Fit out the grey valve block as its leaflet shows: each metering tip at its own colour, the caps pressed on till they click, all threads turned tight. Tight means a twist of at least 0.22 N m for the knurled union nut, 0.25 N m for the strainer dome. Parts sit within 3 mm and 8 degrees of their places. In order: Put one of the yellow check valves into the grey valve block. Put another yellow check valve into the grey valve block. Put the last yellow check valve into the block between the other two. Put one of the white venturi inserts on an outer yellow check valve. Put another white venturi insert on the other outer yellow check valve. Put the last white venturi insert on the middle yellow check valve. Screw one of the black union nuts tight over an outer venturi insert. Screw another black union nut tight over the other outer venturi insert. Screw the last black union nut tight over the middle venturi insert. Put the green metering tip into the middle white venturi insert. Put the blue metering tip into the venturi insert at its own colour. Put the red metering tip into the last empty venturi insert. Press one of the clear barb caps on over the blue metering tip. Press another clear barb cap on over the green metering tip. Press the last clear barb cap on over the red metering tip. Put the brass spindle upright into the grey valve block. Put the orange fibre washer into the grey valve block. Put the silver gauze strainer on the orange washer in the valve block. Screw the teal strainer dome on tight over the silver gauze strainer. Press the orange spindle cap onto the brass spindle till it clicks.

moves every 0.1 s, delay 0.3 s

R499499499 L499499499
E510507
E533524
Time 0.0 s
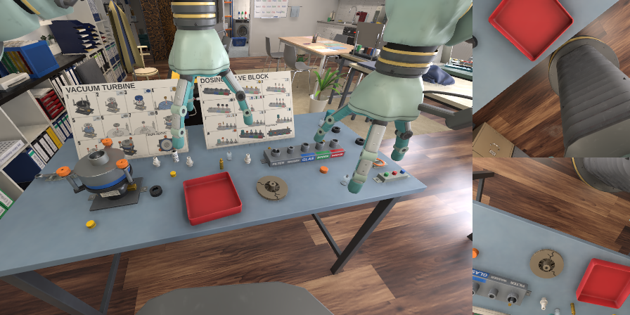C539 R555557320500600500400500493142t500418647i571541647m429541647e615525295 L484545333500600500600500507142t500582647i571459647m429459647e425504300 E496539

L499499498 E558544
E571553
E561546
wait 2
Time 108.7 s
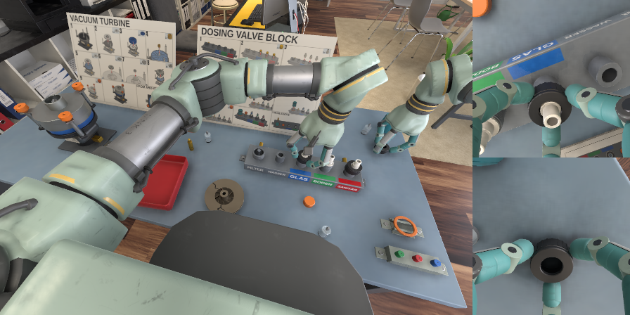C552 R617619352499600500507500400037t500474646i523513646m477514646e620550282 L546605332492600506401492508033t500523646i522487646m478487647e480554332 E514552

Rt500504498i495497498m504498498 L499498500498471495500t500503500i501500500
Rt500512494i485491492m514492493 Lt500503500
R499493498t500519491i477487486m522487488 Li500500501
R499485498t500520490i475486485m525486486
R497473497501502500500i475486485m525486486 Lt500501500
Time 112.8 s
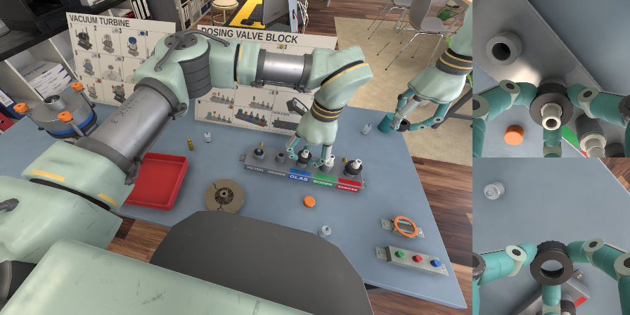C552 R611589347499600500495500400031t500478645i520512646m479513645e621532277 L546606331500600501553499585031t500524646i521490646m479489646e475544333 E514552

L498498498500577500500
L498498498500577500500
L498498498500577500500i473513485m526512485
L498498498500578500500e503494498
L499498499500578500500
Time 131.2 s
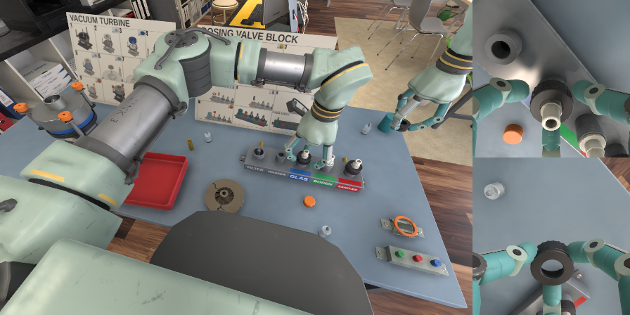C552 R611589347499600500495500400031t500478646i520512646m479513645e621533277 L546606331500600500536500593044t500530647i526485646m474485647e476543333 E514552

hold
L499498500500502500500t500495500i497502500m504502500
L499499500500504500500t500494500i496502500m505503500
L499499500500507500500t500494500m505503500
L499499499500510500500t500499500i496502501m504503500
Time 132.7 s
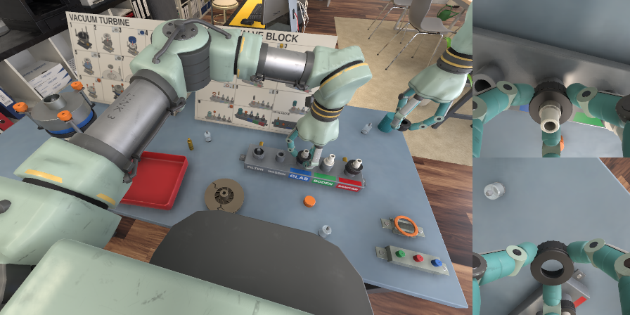C552 R611589347499600500495500400031t500478646i520512646m479513645e621532277 L546606331500600500591500542032t500524647i521487646m480488646e476540333 E514552

L499498500500557499500t500488495
L499498500500550499500t500486495i487510494m515508493
L499498500500543500500t500484494i484512492m518510491e502498499
L499498499500540500500t500482492i482513490m520511489
L499498499500539500500t500481491i480514489m522512488
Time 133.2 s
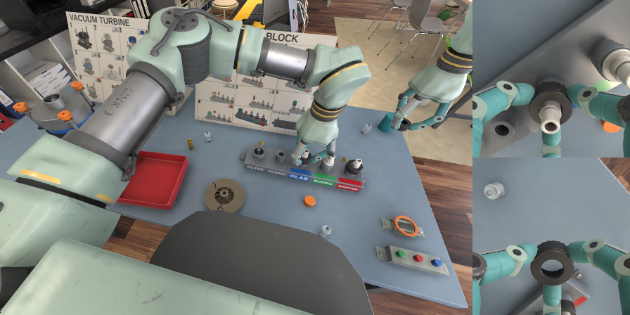C552 R611589347499600500495500400031t500478646i520512646m479513645e621532277 L546606332500600500592499460032t500524646i521487646m480488646e476536332 E514552

L499498499500538499500t500482492i481514490m521511489
L499498499501538499500i482514490
L499498499501538500500m520511489
L499498500500538500500t500486494i486512492m517509492
L499498500500538500500t500488495i489510494m514507494
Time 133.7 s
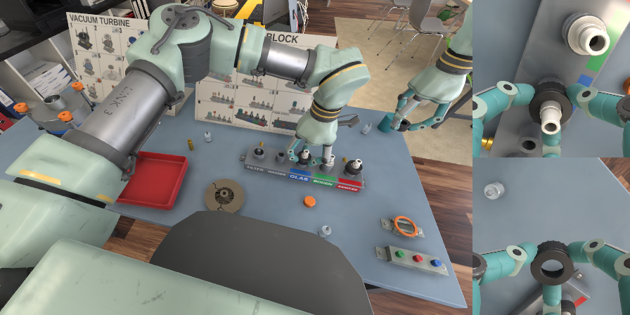C552 R611589347499600500495500400031t500478646i520512646m479513645e621533277 L546606331500600499558499419031t500523647i521487646m480488646e476534332 E514552

L499498499500538500500
L499498499500538500500t500486494i487512493m516508492
L499498499500539500500t500484493i484513491m519509490
L499498499500537500500t500482492i483515490m522510489
L499498499500531499500m523508489
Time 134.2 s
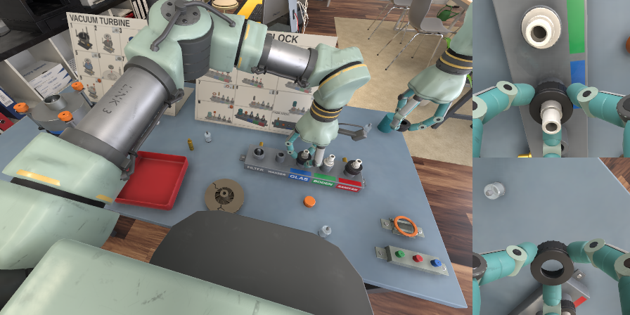C552 R611589347499600500495500400031t500478646i520512646m479513645e621533277 L546606332500600500511500401032t500524647i521487646m479489646e477533331 E514552

L498498499500524499500
L498498499500518500500i486516491m524505489
L498499499500495500500
Li487519491m525504489
hold
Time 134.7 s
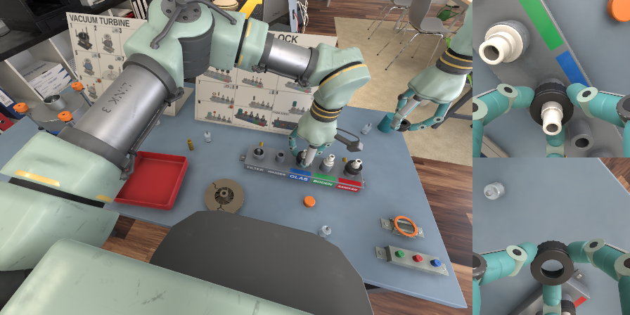C552 R611589347499600500495500400031t500478646i520512646m479513645e621533277 L546607332500600499470500405031t500524647i518485646m477492646e477531331 E514552

hold
hold
L499499499500501500500t500489496i490509495m514504495
Lt500498499i498502499m503501499
L499500499t500501500i501500500m499500500
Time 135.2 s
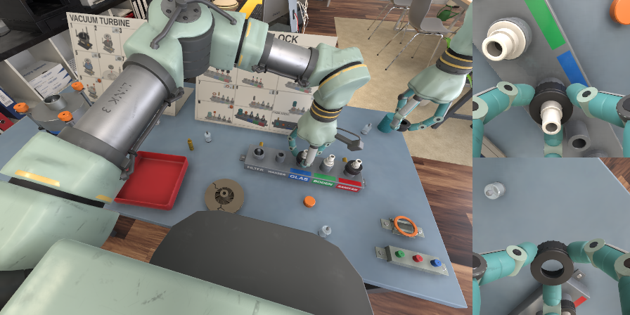C552 R611589347499600500495500400031t500478646i520512646m479513645e621533277 L546607332500600500477500403031t500524646i520487646m479490646e477531331 E514552

R498498499500499500500t499517492i472487483m526487485 L499498499t500502500i502500500m498499500
R492498500500494500500 L499492499t500503500i503499500m498498500
R483497502500486500500 L497483501500499500500t500505500i504498500m497496500
R471496505500476500500 L487473508500495500500i504499500m498496500
R460496507500466500500 L473468518500489500500
R449495510500456500500 L455466532500482500500
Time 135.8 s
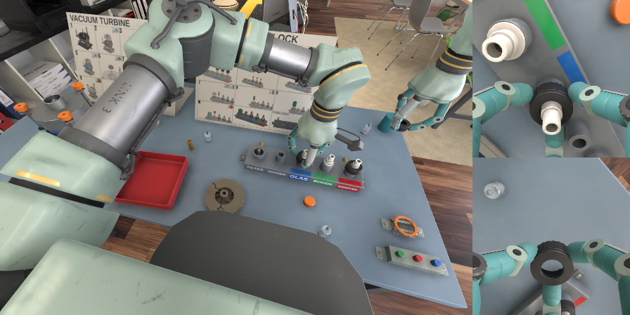C552 R610589347499600499496499400031t500478646i520512646m479513645e621533278 L546606332500600499476499403037t500526647i522485646m475489647e477531331 E514552

R440495511500448500500 L441468542500477500500m500499500
R436494513501443500500 L432471549500475500500
R433494513501441500500 L429474551500474500500
R433494513501440500500 L428476552500474500500
R433494512500440500500 L427477552500473500500
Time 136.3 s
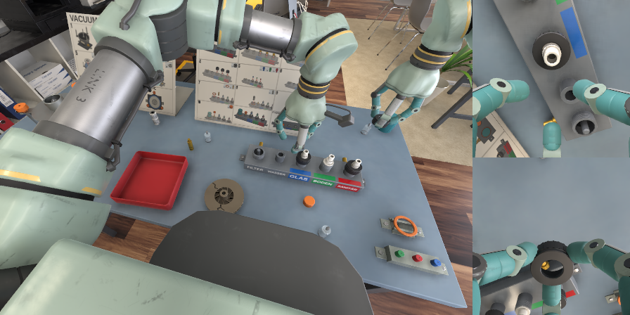C552 R596588351500600499541499409031t500478646i520512646m479513645e615530283 L536595340500600500491500400045t500531647i526484646m474486647e466524332 E514552

R434494512500440500500 L427478553501473500500
R435494512500442501500 L426480553501473501500
R442495511500448501500 L426481553500474501500
R450495509500455501500 L426481553500474501500
R463496506501466500500 L428482553500474500500
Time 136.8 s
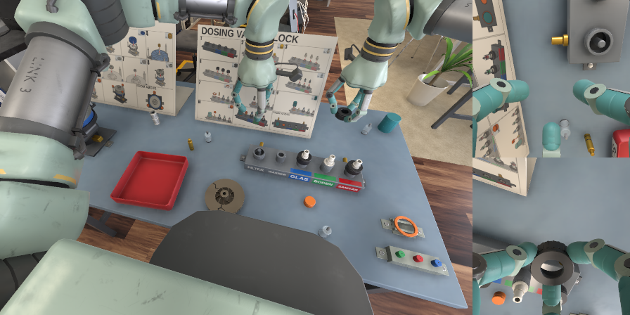C552 R571586356500600500594499466031t500478646i520512646m479513645e602527293 L508586360501600499526499404045t500531647i526484646m474485647e443520332 E514552

R473497504501475501500 L430482551501474501500
L437484545501477501500
R493498500500493501500 L447486538501480501500
R498499499500497500500 L460490529501485501500
L471493520500489501500
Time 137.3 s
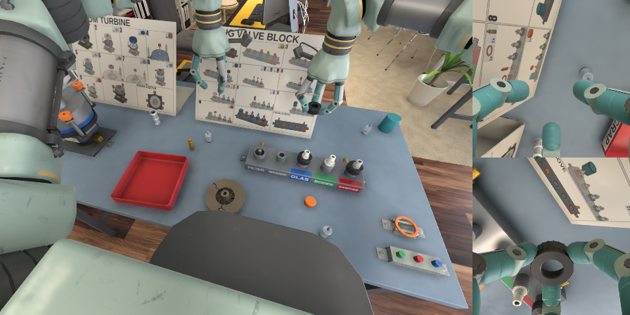C552 R552585360500600500597500523031t500478646i520512646m479513645e590525299 L480580381501600499558499419045t500531647i526484646m474485647e431518330 E514552

L483495511
hold
L498497500501499500500
hold
hold
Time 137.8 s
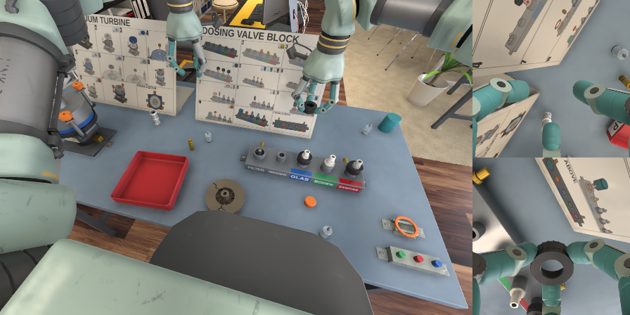C552 R550585360500600500595500530031t500478646i520512646m479513645e588525300 L464576393500600499574500432045t500531647i526484646m474485647e431519330 E514552

hold
L500499498
hold
R502499498 L501499498
R503499498 L502499497
hold
R502499498
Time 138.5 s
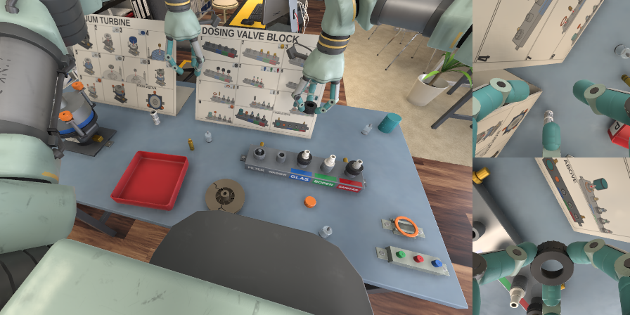C552 R550585360500600500595500530031t500478646i520512646m479513645e588525300 L463576394500600500574500433045t500531647i526484646m474485647e431519330 E514552

hold
hold
hold
B495497500
B485490500
B471481499
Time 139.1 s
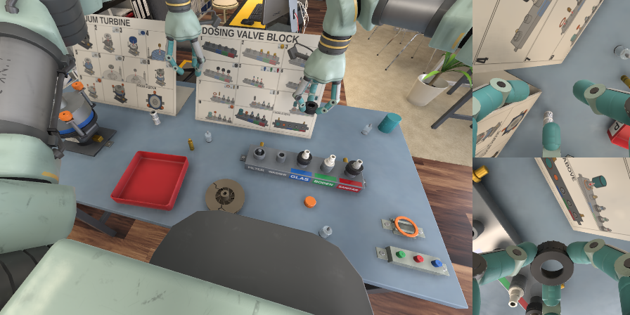C552 R551585360500600500596500530031t500478646i520512646m479513645e589525300 L464576394500600500574500433045t500531647i526484646m474485647e431519330 E514552

B460473499
B454469499
Rt499518492i473486484 B454469499
B459472499
L498505504 B469479500
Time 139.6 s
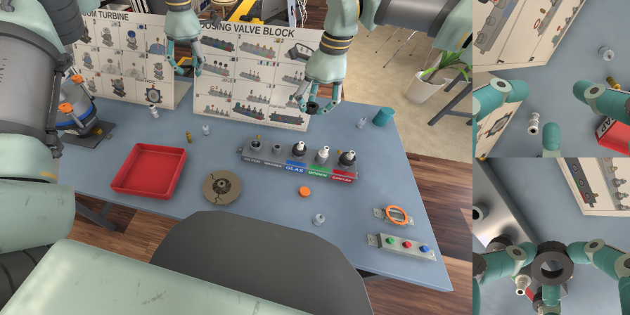C553 R551585358500600499596500530031t500478646i520512646m479513645e591524297 L464576392500600500574500433045t500531647i526484646m474485647e431518327 E514552

B483488500
hold
hold
hold
hold
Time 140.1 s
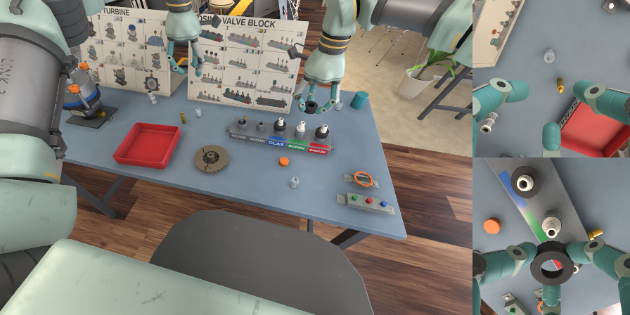C552 R551585361500600500596500530031t500478646i520512646m479513645e587525303 L464575395500600501574501433045t500531647i526484646m474485647e431520333 E514552

hold
hold
hold
hold
hold
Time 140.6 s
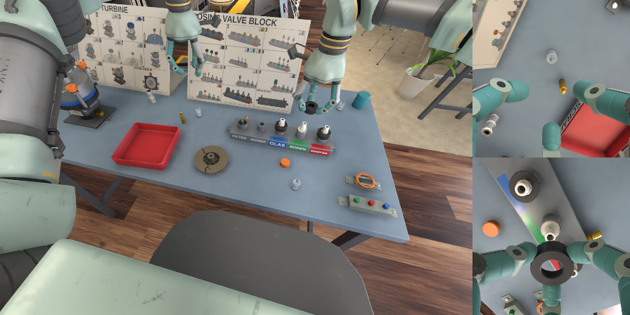C553 R551585360500600500596500530031t500478646i520512646m479513645e589524299 L464576393500600500574500433045t500531647i526484646m474485647e431519330 E514552

hold
hold
hold
hold
E498500
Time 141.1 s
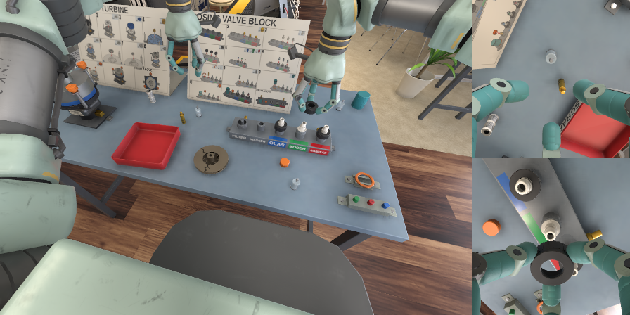C553 R551585360500600500596500530031t500478646i520512646m479513645e589525300 L464576393500600500574500433045t500531647i526484646m474485647e431519330 E514552

E482500
E456500
E431500
E423500
E438500
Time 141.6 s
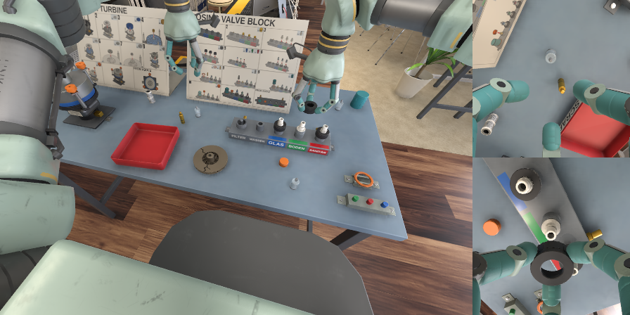C552 R549585361500600500595500531031t500478646i520512646m479513645e588525301 L461576393500600500575500434045t500531647i526484646m474485647e429519329 E514552

hold
Rt499518492m527488486
hold
hold
hold
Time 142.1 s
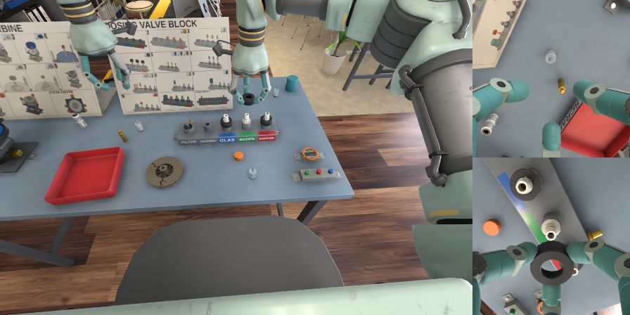C552 R505585370500600500581500559031t500478646i520512646m479513645e561525325 L412576373500600500592500461045t500531647i526484646m474485647e402519302 E495552

hold
R501500498
R501508498
R500519498
R500532498t499517492i474487484
R499541498
R500540498
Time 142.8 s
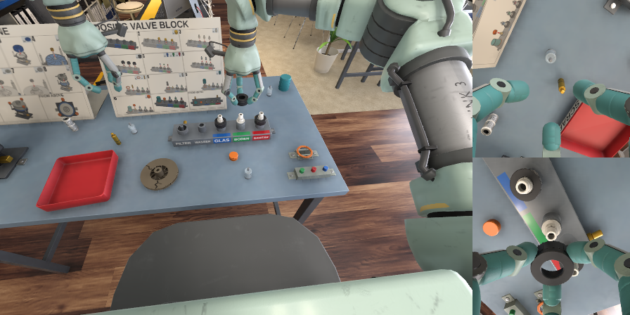C552 R503586370500600500579500561031t500478646i520512646m479513645e559525327 L410576371500600500593500463045t500531647i526484646m474485647e400519300 E494552

R500535499
R501526499
R501519498
R501512498
R501507498
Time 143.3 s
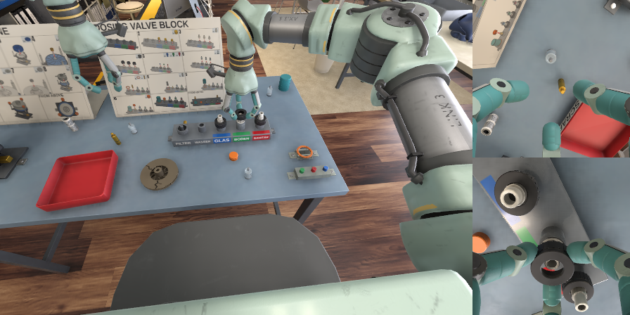C552 R502601369500600500579500561031t500478646i520512646m479513645e560533328 L410576371500600500593500463045t500531647i526484646m474485647e400519300 E494552

hold
R501501499
hold
hold
R501500499500512500500
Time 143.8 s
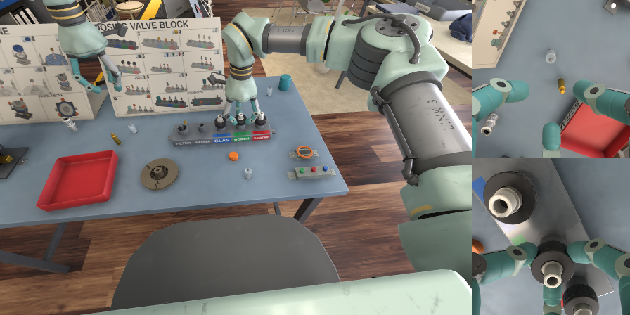C552 R502605370500600500579500561031t500478646i520512646m479513645e560537329 L410576371500600500593500463045t500531647i526484646m474485647e400519300 E494552

R501500499500525500500
R501500499500546500500
R501500499500562500500
R501500499500574500500t499517492i472487484m526486485
R501500499500579500500
R502500499500581500500
R502500499500582500500e500516502
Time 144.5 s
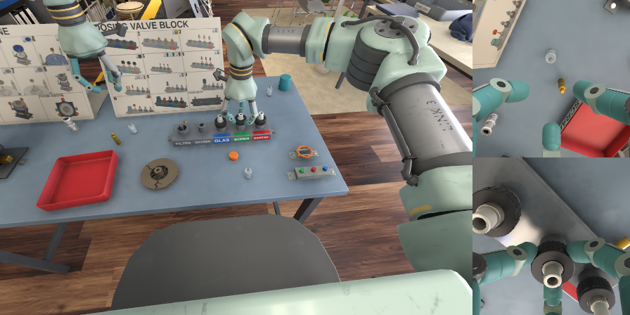C552 R502605370500600500596500527031t500478646i521512646m479514645e560538329 L410576371500600500593500463045t500531647i526484646m474485647e400519300 E494552

R502500499500582500500
R502500498500582500500
R502500498500582500500
R502500498500582500500
R502500497500582500500
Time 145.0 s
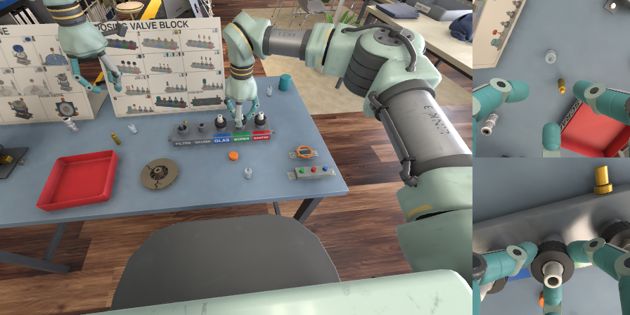C552 R503605370500600500571500430031t500478646i521512646m479513645e561541330 L410576371500600500593500463045t500531647i526484646m474485647e400519300 E494552

R502500497500582500500
R501500497500583500500
R501500497499583500500
R501500497499583500500
R501500497499582500500t499517492i472488484m526486485
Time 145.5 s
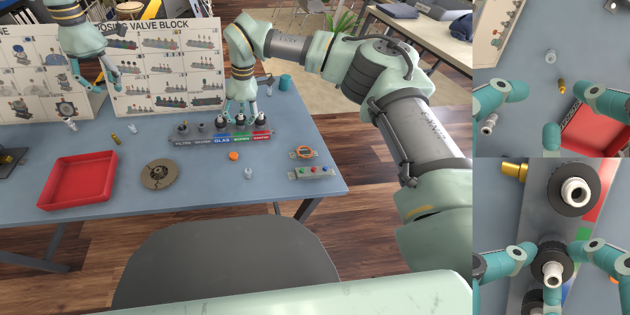C552 R503605370500600500471500404031t500478646i520512646m479513645e562546330 L410576371500600500593500463045t500531647i526484646m474485647e400519300 E494552

R500500497500582500500e495519501 Le505503505
R500500497500582500500
R500500497500582500500
R500500497500578500500t499517492m525487486
R500500498500558500500
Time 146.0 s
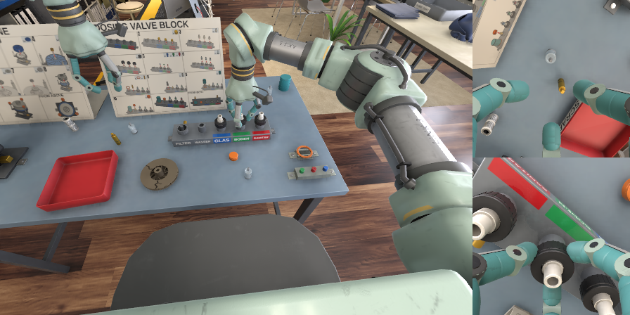C552 R503605370500600500402500482031t500478646i520512646m479513645e562551330 L410576371500600500593500463045t500531647i526484646m474485647e400519300 E494552

hold
hold
hold
hold
hold
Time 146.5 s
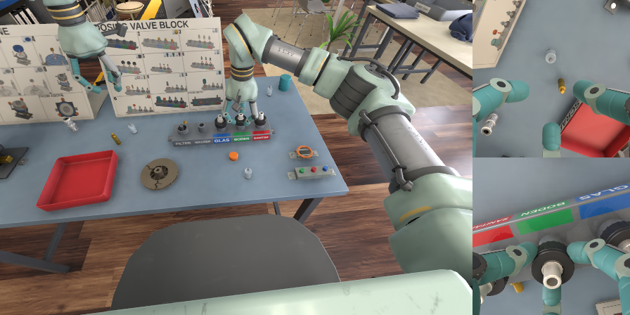C552 R503605369500600500425500566031t500478646i520513646m479513645e561556330 L410576371500600500593500463045t500531647i526484646m474485647e400519300 E494552

R500499498500499500500t499513494i479490489m520489490
R500499499500495500500t500505498i492497497m507496497
R500499499500484500500t500499500i501500500m499500500
R500499499500470500500t500498500i502501500m499501500
R501499499500451500500t500497500i503501500m499502500
R501498499500436500500t500497500i503501500m498503500
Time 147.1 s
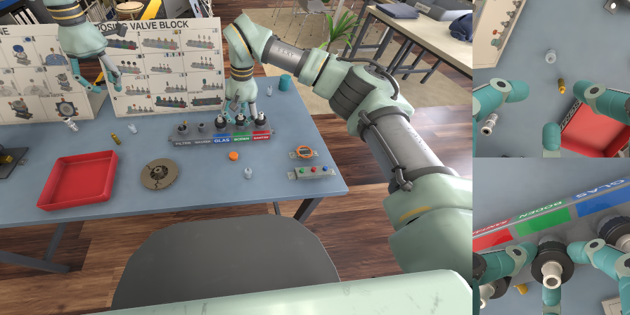C552 R503605369500600500427500568032t500478646i520513646m478513646e561556330 L410576371500600500593500463045t500531647i526484646m474485647e400519300 E494552

R501498499500425500500
R501497499500420500500t500497500i502501500m499501500
R501498499500418500500t500497500i502501500
R501498499500418500500
R501499499500418500500m500499501e497489500
